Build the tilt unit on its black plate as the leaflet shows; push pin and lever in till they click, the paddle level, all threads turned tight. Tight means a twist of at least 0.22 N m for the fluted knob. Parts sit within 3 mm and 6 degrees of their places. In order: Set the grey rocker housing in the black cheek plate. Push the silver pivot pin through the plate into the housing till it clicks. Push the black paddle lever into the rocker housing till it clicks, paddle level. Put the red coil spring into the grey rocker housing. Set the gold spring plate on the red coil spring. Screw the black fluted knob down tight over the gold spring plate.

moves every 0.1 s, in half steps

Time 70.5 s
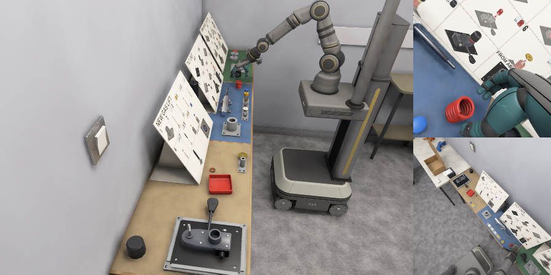C537 R548684636500600500401500514049t513509605i520570606m505571606e636590626

R495532490
R495544488
R497544495
R500530500
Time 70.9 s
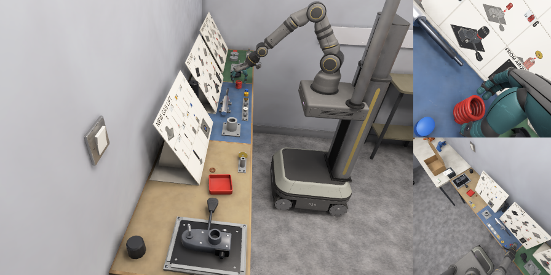C537 R547691634500600500401500514049t513509605i520570606m505571606e632592625

hold
R500502500
R500500500
hold
Rt500503500i500498500m500497500
Rt500505500i500496500m500495500
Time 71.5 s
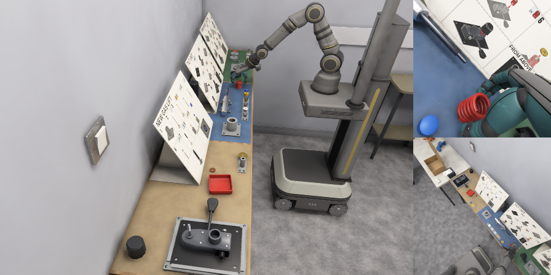C537 R547693634500600500401500514049t513509605i520570606m505570606e631592625

Ri500496500m500495500
Rt500505500i500495500m500494500
Rt500504500i500495500m500494500
Rt500504500i500495500m500494500
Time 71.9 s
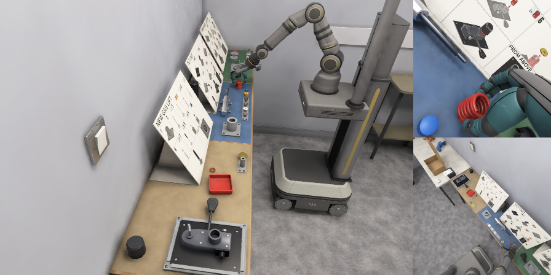C537 R547693634500600500401500514037t513514605i520564606m505563606e631592625

Rt500504500i500494500m500494500
Rt500504500i500494500m500494500
Rt500500499i500494500m500498500
Rt500504499i500499499m500498499
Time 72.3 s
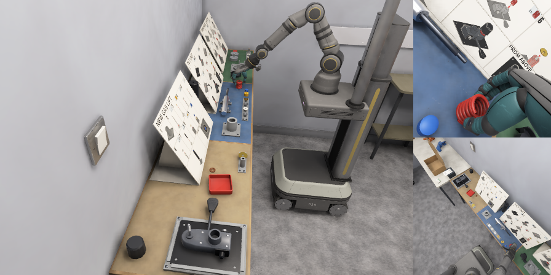C537 R547693634500600500401500514030t513516605i520559606m505559606e631592625

Rt501509498i500498499m500497498
Rt501514498i499497499m500495498
R500496500t501512498i499495499
R500474500i499494499m500494498
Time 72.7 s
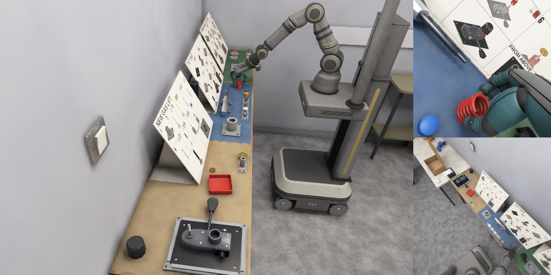C537 R547693634500600500401500514029t513518604i520560605m505559605e631592625

R500448500
R504420501
R511404499
R535400495
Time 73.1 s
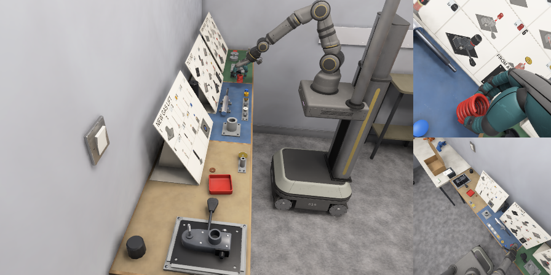C537 R548681634500600500401500514028t513518604i520559605m505558605e638589624

R559408492
R565428492
R552448492
R530470496
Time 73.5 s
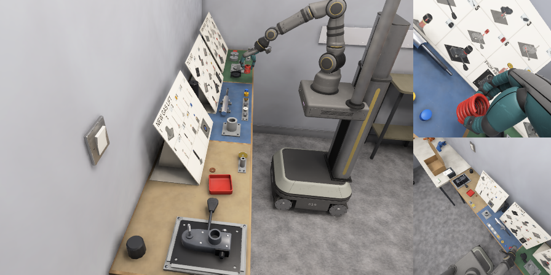C537 R558667633500600501401499514028t513518604i520559605m505558605e652583615

hold
hold
hold
hold
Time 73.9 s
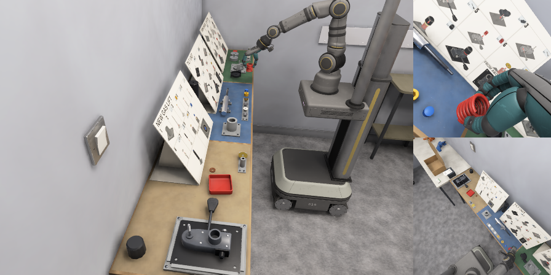C537 R560665633500600500401500514028t513518604i520559605m505558605e654583613

B500503500
B501508500
B503514500
B504519500
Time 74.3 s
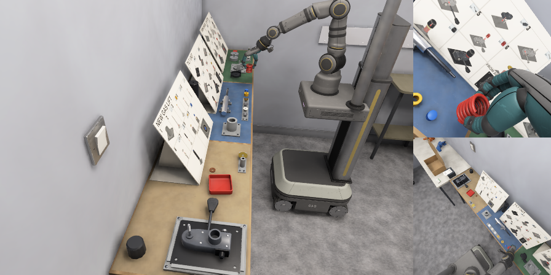C537 R559665630500600500401500514028t513518604i520559605m505558605e653583610

B505525500
B506530500
B507536500
B507541500
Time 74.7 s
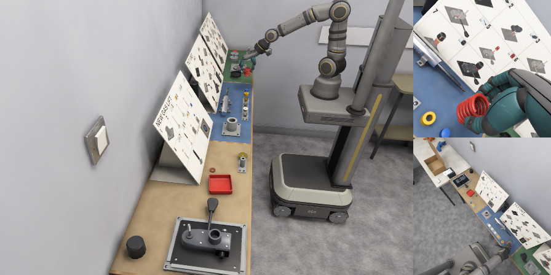C537 R554665616500600500401500514028t513518604i520559605m505558605e649583599

B508546500
B509550500
B510554500
B511558500
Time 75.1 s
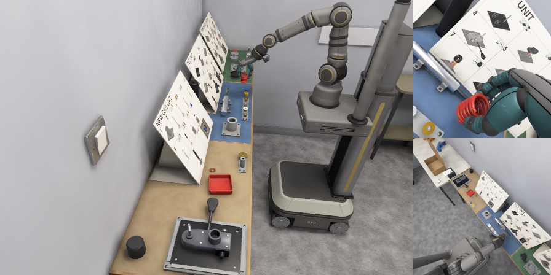C537 R548665596500600500401500514028t513518604i520559605m505558605e642583579

B512562500
B512565501
B513568501
B513570500
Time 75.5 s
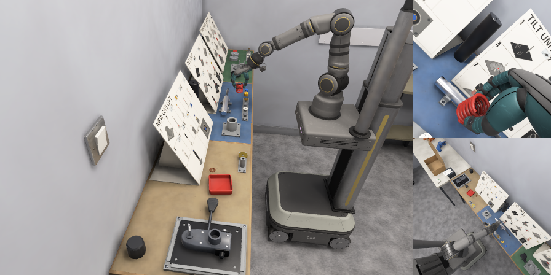C537 R539665569500600500401500513028t513518604i520559605m505558605e634583553

B514572500
B514574500
B514575500
B514576500
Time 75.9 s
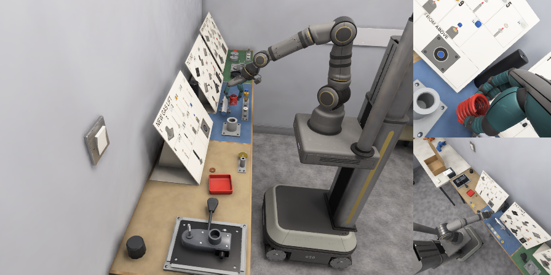C537 R529665539500600500401500513028t513518604i520559605m505558605e624583523

B514576500
B514576500
B514575500
B514574500
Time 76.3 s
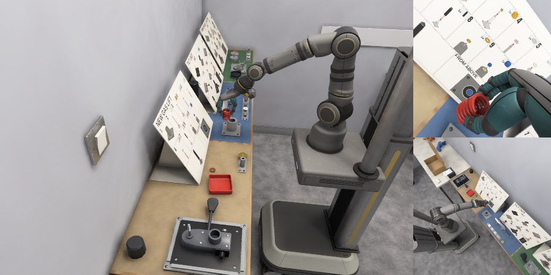C537 R521665512500600500401500513028t513518604i520559605m505558605e615583492

B514573500
B513571500
B513568501
B512565501
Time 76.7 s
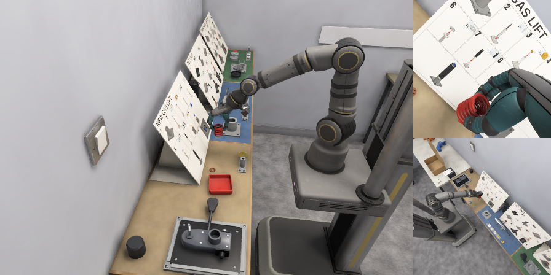C537 R512665483500600501401500513028t513518604i520559605m505558605e605583464

B512563500
B511559500
Rt499511498 B510555500
B509551500
